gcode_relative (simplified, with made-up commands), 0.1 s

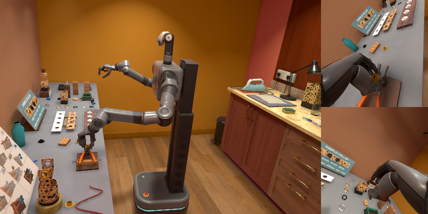R 527 -396 310, 57 -9 -82, 80 -14 58, 26, tips 16 25 124, 25 68 124, 6 68 124, -13 40 66. L 569 396 72, -1 1 -100, -83 56 1, 34, tips 17 -22 123, 26 -73 124, 6 -72 125, -13 -40 64. Base. Camera 421 1690 809, -19 -92 -34, -98 17 9

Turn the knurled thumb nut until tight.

T1 G91 G1 X0.0 Y0.0 Z0.0 A0.0 B0.0 C0.0 S25.7
T2 G91 G1 X0.3 Y0.0 Z0.1 A0.0 B0.0 C10.8 S34.2
